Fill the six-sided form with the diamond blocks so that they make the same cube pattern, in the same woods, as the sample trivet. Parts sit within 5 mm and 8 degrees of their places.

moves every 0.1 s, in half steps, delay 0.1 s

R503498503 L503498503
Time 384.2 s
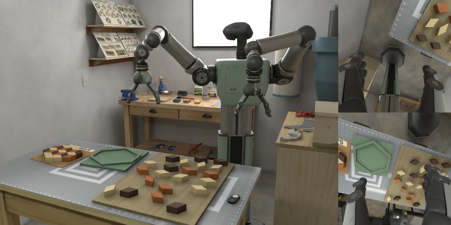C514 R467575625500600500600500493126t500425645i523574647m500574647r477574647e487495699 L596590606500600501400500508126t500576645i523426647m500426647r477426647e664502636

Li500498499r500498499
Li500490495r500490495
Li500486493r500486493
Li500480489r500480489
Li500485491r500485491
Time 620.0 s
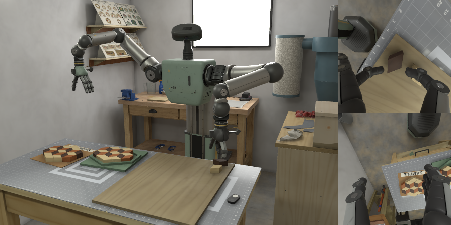C514 R362575721500600500582500443126t500425645i523574647m500574647r477574647e416495774 L557640596500600501511501401043t500531629i523399631m500471630r477398629e622544619

L496524501
L498526502
L500520502t500497500m500501500
L502512502t500494500m500505500
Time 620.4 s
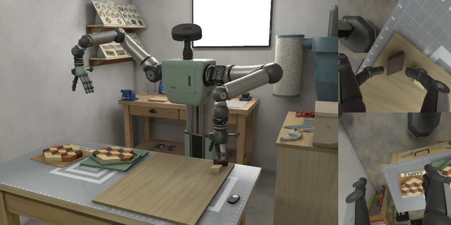C514 R362575721500600500582500443126t500425645i523574647m500574647r477574647e416495774 L556644595500600500511500401043t500531629i523399631m500471630r477398629e621545618

L502506502
Lt500495500m500505500
Lm500505500
L500498502m500505500
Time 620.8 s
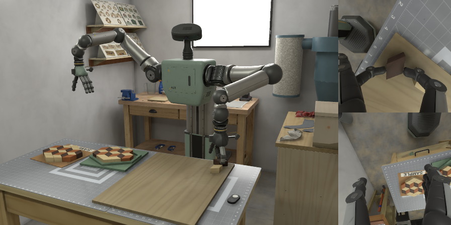C514 R362575721500600500582500443126t500425645i523574647m500574647r477574647e416495774 L557646596500600500511500401033t500526629i523399631m500475630r477398629e621545617

Lt500502500m500501500
Lt500500499i500501500m500503499r500503503
Li500504503m500504498r500505504
Lt500496498i500505504m500505498r500506505
Lt500496499i500503503r500506505
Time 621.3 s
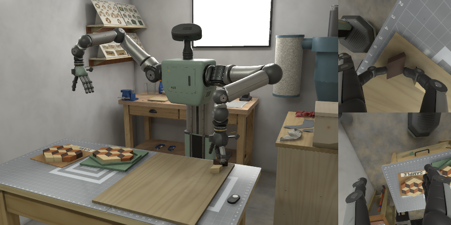C514 R362575721500600500582500443126t500425645i523574647m500574647r477574647e416495774 L557646596500600500511500401030t500526629i523404635m500478630r477401632e621545617

Li500501501r500506505
L502496502r500507505
L502490502i500501500r500507504
L500474502i500501501m500505499r500505503
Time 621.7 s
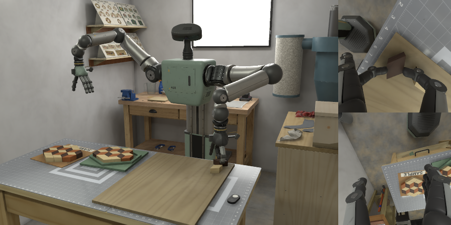C514 R362575721500600500582500443126t500425645i523574647m500574647r477574647e416495774 L557646596500600500511500401030t500526629i523406637m500478630r477408638e621545617

L500460502r500505503
L495454505500504500500i500503502r500504503
L485454507500508500500i500501501
L464466512500514500500
